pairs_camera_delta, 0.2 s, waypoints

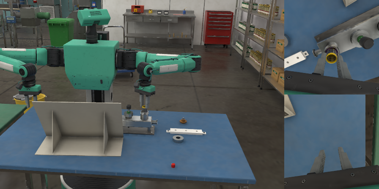R -626 63 1720, -1 94 34, -100 -4 7, 33. L 14 61 1687, -2 94 34, -77 -23 60, 26. Base. Camera 1634, 2 -94 -34

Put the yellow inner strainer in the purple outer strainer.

R: position x=+0 y=+0 z=+0 | L: position x=+0 y=+16 z=+6 rotation rx=-0.1 ry=+0.0 rz=+0.0 grip=-15 | base forward=+0 left=+0 turn_left=+0.0
